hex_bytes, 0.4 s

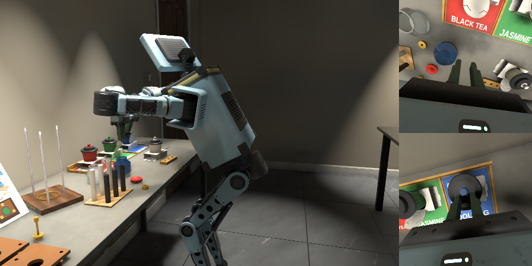R -464 404 1959, -34 93 11, 28 -1 96, 22. L -401 359 1549, 0 100 1, 28 -1 96, 22. Base. Camera 533, 0 21 98, 100 1 0

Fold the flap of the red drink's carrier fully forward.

60C7F98358087EC812CDB800800800800800800CDB800800800
